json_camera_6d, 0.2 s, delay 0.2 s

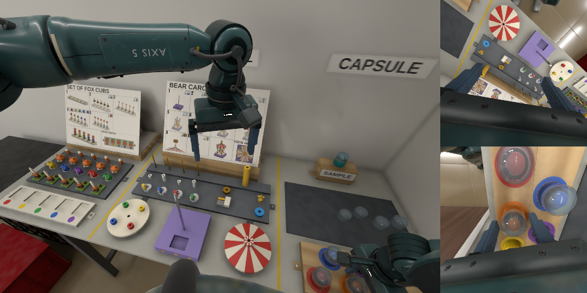R 356 360 471, 1 77 64, -1 -64 77, 57. L 10 11 404, 0 77 64, -98 11 -13, 110. Base. Head -10 40. Camera 629, 0 -77 -64
{"right": {"position": [0.356, 0.360, 0.471], "rotation": [-1.000, 0.019, -0.003, -0.014, -0.643, 0.766], "gripper": 0.057}, "left": {"position": [0.010, 0.011, 0.404], "rotation": [0.174, 0.633, -0.754, -0.985, 0.112, -0.133], "gripper": 0.110}, "base": [0.000, 0.000, 0.000], "head": [-0.174, 0.698]}

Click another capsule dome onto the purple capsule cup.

{"right": {"position": [0.361, 0.326, 0.457], "rotation": [-1.000, 0.019, -0.002, -0.014, -0.643, 0.766], "gripper": 0.057}, "left": {"position": [0.009, 0.011, 0.404], "rotation": [0.174, 0.633, -0.754, -0.985, 0.112, -0.133], "gripper": 0.110}, "base": [0.000, 0.000, 0.000], "head": [-0.176, 0.698]}
